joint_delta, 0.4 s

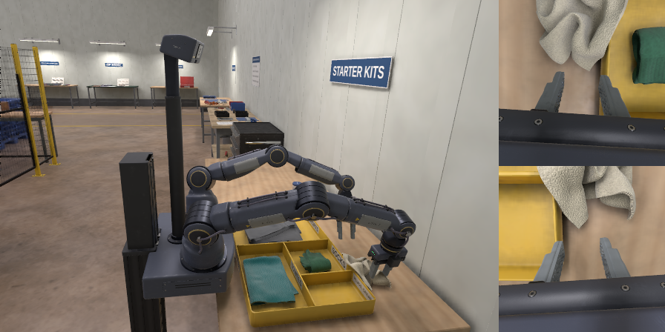R joints 12 66 10 41 -16 74 -99, 660 -250 929, -2 23 -97, 100 10 0, 44. L joints -14 75 -8 39 10 67 -86, 658 -4 930, -2 -36 -93, -100 5 0, 43. Torso joints 582. Base. Camera 58 -1077 1594, 16 94 -30, 99 -16 2

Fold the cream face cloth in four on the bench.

R461517461526453449531496 L502528493502496462519496 B500500500
